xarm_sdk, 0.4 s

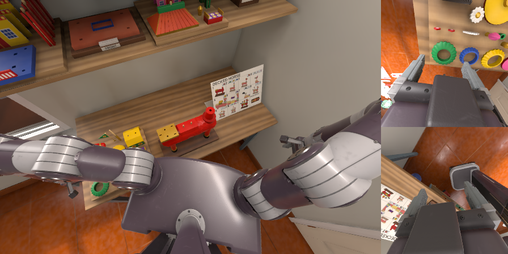R 259 -392 323, 0 -1 -100, -100 3 0, 94. L 15 571 150, -1 1 -100, 50 -87 -1, 94. Base. Camera 7 12 973, 45 8 -89, 17 -99 0
right.set_servo_cartesian([258.7, -392.1, 322.9, -179.8, -0.4, -92.0])
right.set_gripper_position(850)
left.set_servo_cartesian([15.1, 571.3, 149.6, -179.4, 0.0, 29.9])
left.set_gripper_position(850)
base.move(0.0, 0.0, 0.0)

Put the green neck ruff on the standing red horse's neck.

right.set_servo_cartesian([258.2, -392.1, 323.0, -179.7, -0.5, -92.0])
left.set_servo_cartesian([14.5, 571.2, 149.8, -179.5, -0.1, 29.8])
base.move(32.7, -14.5, -6.1)
